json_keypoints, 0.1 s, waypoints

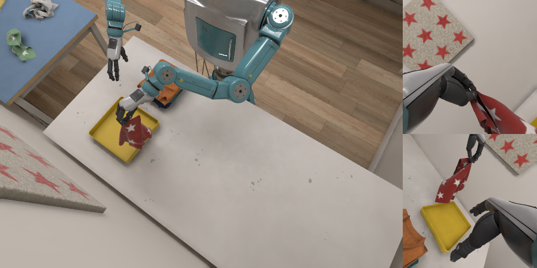R 478 -267 250, 20 7 -98, 93 31 21, 96, tips 15 -12 123, 21 104 125, 4 107 125. L 677 -45 354, 55 -14 -82, -80 20 -57, 0, tips 16 -43 122, 21 -57 125, 5 -54 123. Base. Camera 824 412 1196, -27 -22 -94, -53 85 -5
{"right": {"points": [454.1, -275.2, 367.4, 424.4, -285.4, 237.8, 531.8, -249.1, 262.3], "thumb": [14.7, -12.0, 123.0], "index": [20.9, 104.1, 124.8], "middle": [3.7, 106.6, 125.1]}, "left": {"points": [611.0, -28.5, 452.4, 669.5, -43.5, 348.2, 685.4, -47.5, 359.6], "thumb": [16.2, -43.3, 122.1], "index": [21.2, -56.6, 125.0], "middle": [4.8, -53.7, 122.9]}, "base": [0.0, 0.0, 0.000]}

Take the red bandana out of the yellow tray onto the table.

{"right": {"points": [454.6, -273.8, 368.3, 424.2, -284.2, 238.9, 531.8, -247.9, 262.7], "thumb": [14.7, -11.7, 123.5], "index": [19.8, 105.3, 124.5], "middle": [3.7, 106.8, 125.1]}, "left": {"points": [611.1, -27.6, 452.3, 669.7, -42.8, 348.2, 685.6, -46.8, 359.6], "thumb": [17.0, -55.4, 116.9], "index": [19.9, -46.2, 120.3], "middle": [4.0, -52.7, 122.4]}, "base": [5.2, 60.7, -0.022]}
